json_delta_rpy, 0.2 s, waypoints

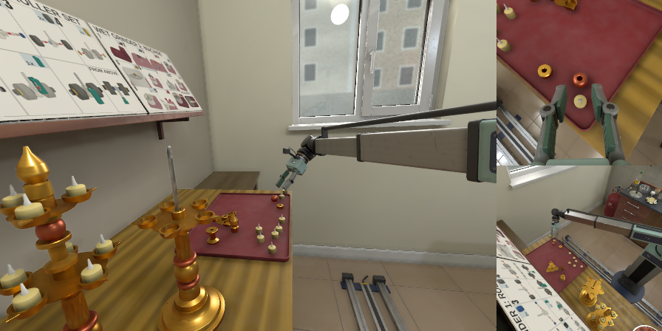R 512 -812 68, 57 48 -67, 65 -76 0, 34. Camera 474 121 403, 19 -95 -25, -98 -18 -6

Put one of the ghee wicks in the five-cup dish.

{"arm": {"position": {"x": 1.6, "y": 1.0, "z": -23.3}}}
